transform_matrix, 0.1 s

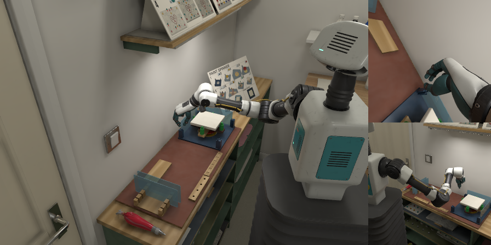R 499 -502 152, 8 -15 -99, 99 15 6, 10, tips 15 34 124, 24 59 125, 7 59 126, -10 40 66, -21 39 59. Base. Camera 331 759 970, 10 -84 -54, -99 -12 -1
matrix: -0.138 0.987 0.084 0.499 0.977 0.149 -0.150 -0.502 -0.160 0.062 -0.985 0.152; gripper: 0.010; thumb: 0.015 0.034 0.124; index: 0.024 0.059 0.125; middle: 0.007 0.059 0.126; ring: -0.010 0.040 0.066; little: -0.021 0.039 0.059
base: 0.000 0.000 0.000

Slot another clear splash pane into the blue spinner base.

matrix: -0.281 0.955 0.098 0.508 0.950 0.292 -0.113 -0.448 -0.136 0.061 -0.989 0.152; middle: 0.007 0.059 0.125; little: -0.021 0.040 0.059
